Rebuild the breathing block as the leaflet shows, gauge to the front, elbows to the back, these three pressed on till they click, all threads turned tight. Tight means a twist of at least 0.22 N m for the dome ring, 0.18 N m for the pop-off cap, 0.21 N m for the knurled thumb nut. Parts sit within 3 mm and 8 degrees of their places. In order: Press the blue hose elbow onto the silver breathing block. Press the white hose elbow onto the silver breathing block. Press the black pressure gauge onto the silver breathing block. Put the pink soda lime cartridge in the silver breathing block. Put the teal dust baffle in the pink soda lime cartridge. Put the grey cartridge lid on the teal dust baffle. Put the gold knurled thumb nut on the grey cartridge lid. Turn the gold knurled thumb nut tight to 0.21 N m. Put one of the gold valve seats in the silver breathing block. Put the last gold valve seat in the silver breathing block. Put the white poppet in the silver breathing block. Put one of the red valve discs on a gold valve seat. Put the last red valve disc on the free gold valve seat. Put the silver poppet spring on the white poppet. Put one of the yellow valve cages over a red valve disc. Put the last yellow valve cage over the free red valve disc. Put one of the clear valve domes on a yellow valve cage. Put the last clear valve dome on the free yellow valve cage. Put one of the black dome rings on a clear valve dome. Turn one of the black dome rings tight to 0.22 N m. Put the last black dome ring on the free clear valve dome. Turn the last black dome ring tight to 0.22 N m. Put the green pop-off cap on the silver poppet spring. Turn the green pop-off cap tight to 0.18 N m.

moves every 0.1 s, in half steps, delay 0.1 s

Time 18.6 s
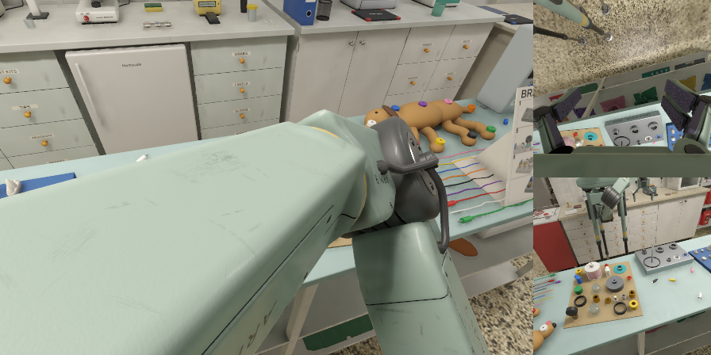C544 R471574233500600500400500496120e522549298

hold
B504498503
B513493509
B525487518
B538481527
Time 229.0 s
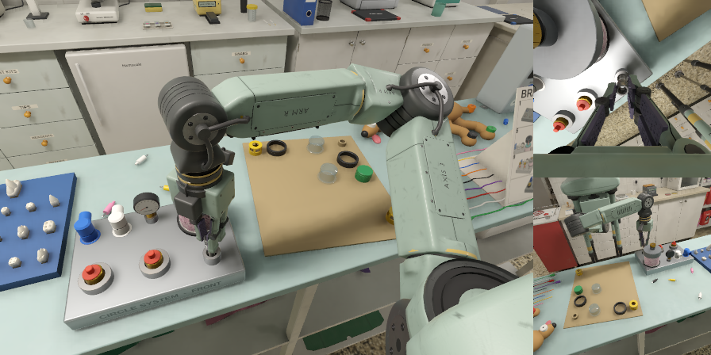C544 R476612325500600500592500460018e559562358

hold
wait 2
R501504502
R501506502
R501508502
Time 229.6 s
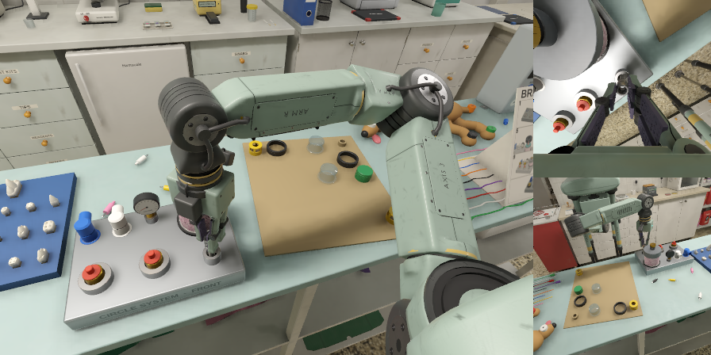C544 R476612326500600500592500460018e560562358

R500508500
R500508500
R500508500
R500510500
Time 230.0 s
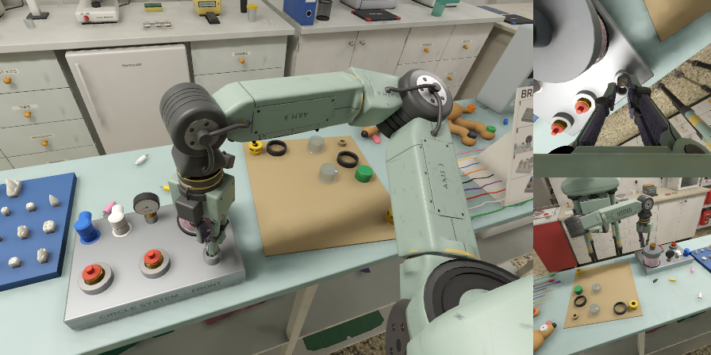C544 R476614326500600500592500460018e560563358

R500512500
R500512500
R500510500
R500510500
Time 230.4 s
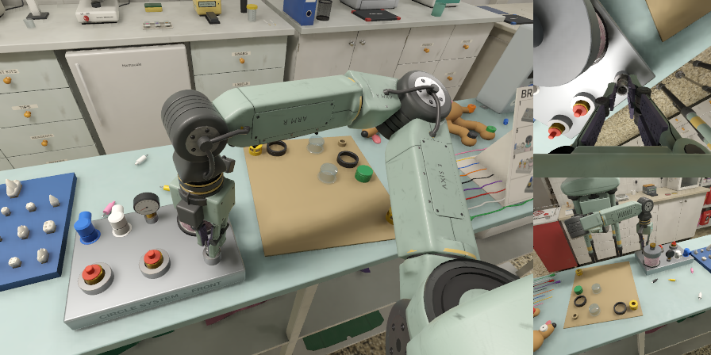C544 R476616326500600500592500460018e560564358

R500512500
R500512500
R500510500
R500510500
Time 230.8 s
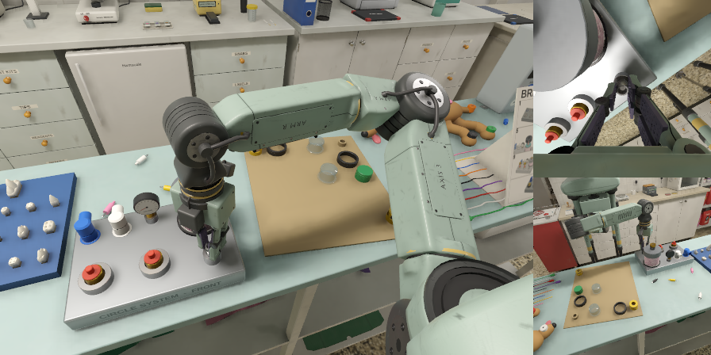C544 R476619326500600500592500460018e560565359

R500512500
R500512500
R500508500
hold
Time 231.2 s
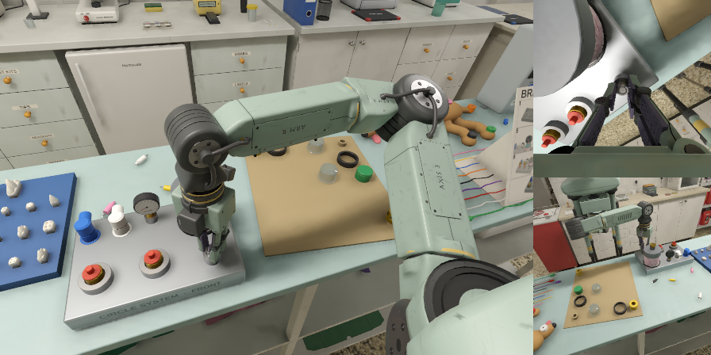C544 R476621326500600500592500460018e560566359

hold
R500502500499500498511
hold
R500502500500500500500
hold
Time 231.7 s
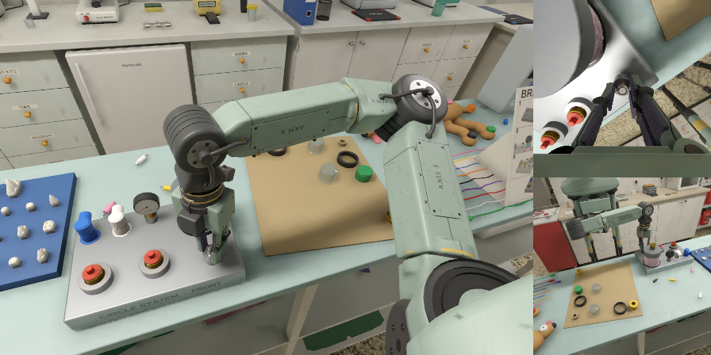C544 R476621326500600500592500460027e559566359

hold
hold
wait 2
R500486500
R500468500
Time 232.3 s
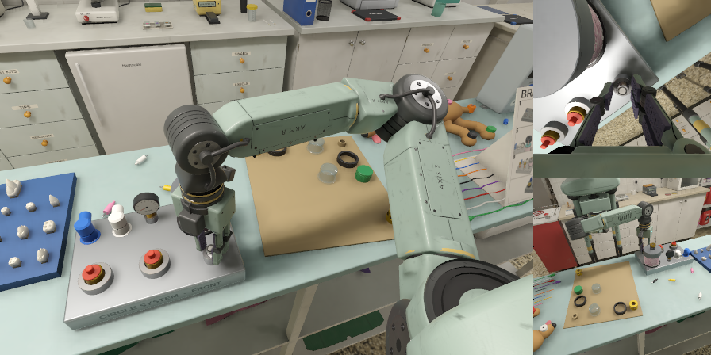C544 R476621326500600500592500460029e560566359

R500438500
R500416500e497472488
R501412502
R504428507
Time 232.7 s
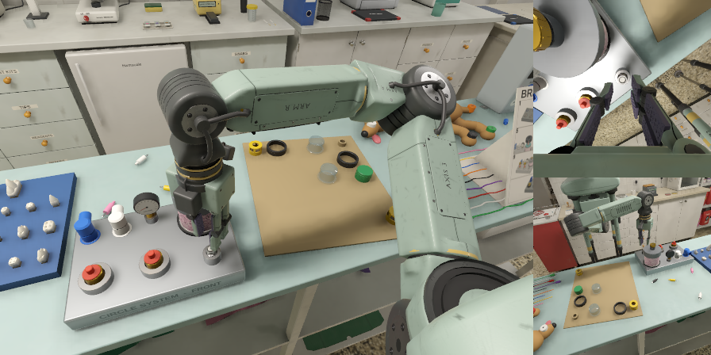C544 R476607326500600500592500460029e560561357

R517444525500506500500
R530464547500512500500
R543482574500518500500
R551498591499520498525e560520500
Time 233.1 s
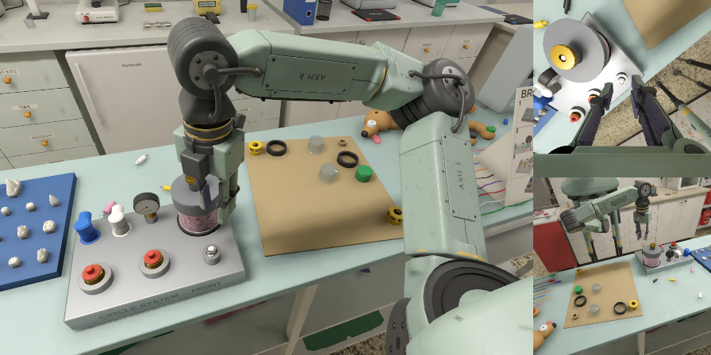C544 R480596333499600500589500455029e564557355

R550510603501522497500e558526501
R546516603502522499500e550526499
R541522606502524499500
R535526604500524500500
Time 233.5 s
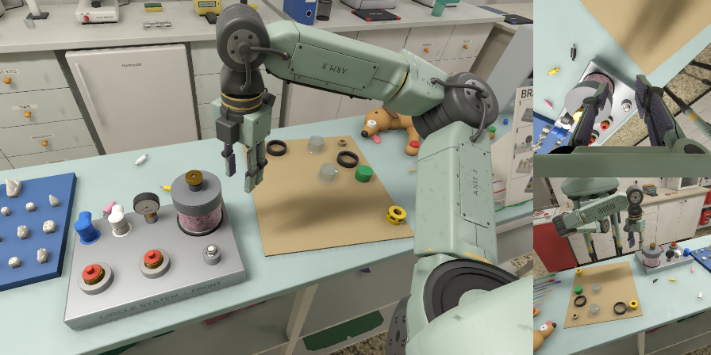C544 R490598354500600500581500441048e576562355

R529530606502524499500
R523532607502522499500
R517534608503522501500
R513538610503522501500e494528513
